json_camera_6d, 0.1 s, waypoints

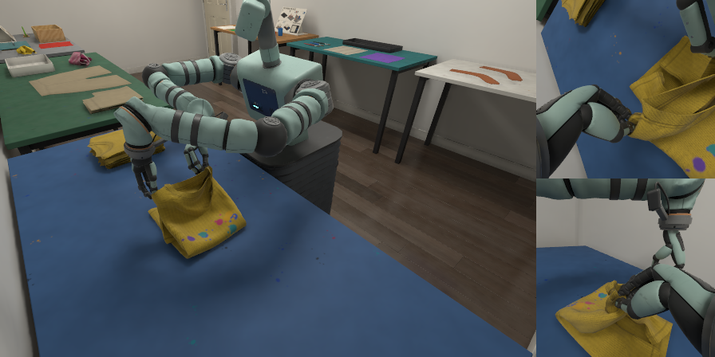R -179 -22 820, 41 91 3, -53 26 -80, 0, tips 14 39 102, 19 49 106, 4 45 105. L -289 38 738, 30 93 20, 71 -8 -70, 0, tips 11 -37 102, 17 -45 105, 3 -45 104. Base. Camera 582, 0 -82 -57
{"right": {"position": [-0.179, -0.022, 0.820], "rotation": [0.741, -0.314, -0.594, -0.534, 0.263, -0.804], "gripper": 0.000, "thumb": [0.014, 0.039, 0.102], "index": [0.019, 0.049, 0.106], "middle": [0.004, 0.045, 0.105]}, "left": {"position": [-0.289, 0.038, 0.738], "rotation": [0.639, -0.353, 0.684, 0.708, -0.077, -0.702], "gripper": 0.000, "thumb": [0.011, -0.037, 0.102], "index": [0.017, -0.045, 0.105], "middle": [0.003, -0.045, 0.104]}, "base": [0.000, 0.000, 0.000]}

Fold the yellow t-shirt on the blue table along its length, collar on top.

{"right": {"position": [-0.182, -0.027, 0.825], "rotation": [0.741, -0.310, -0.596, -0.533, 0.269, -0.802], "gripper": 0.000, "thumb": [0.016, 0.062, 0.089], "index": [0.017, 0.029, 0.096], "middle": [0.004, 0.036, 0.100]}, "left": {"position": [-0.293, 0.034, 0.741], "rotation": [0.639, -0.353, 0.684, 0.712, -0.067, -0.699], "gripper": 0.000, "thumb": [0.016, -0.060, 0.089], "index": [0.016, -0.027, 0.095], "middle": [0.004, -0.037, 0.100]}, "base": [0.000, 0.000, 0.000]}
